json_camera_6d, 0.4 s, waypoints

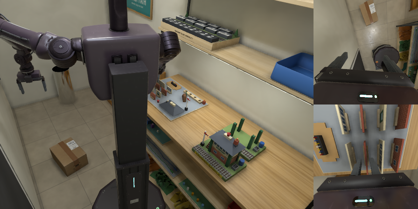R -7 -187 1729, -5 80 59, -82 31 -49, 25. L -728 -84 1291, -5 81 59, 95 -14 28, 110. Base. Camera 941, 5 -80 -59
{"right": {"position": [-0.007, -0.187, 1.729], "rotation": [0.574, 0.508, -0.642, -0.817, 0.308, -0.487], "gripper": 0.025}, "left": {"position": [-0.728, -0.084, 1.291], "rotation": [-0.308, -0.575, 0.758, 0.950, -0.144, 0.276], "gripper": 0.110}, "base": [0.000, 0.000, 0.000]}

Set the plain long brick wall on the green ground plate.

{"right": {"position": [-0.009, -0.167, 1.744], "rotation": [0.570, 0.510, -0.644, -0.820, 0.306, -0.483], "gripper": 0.025}, "left": {"position": [-0.728, -0.084, 1.291], "rotation": [-0.308, -0.574, 0.759, 0.950, -0.143, 0.277], "gripper": 0.110}, "base": [0.000, 0.000, 0.000]}
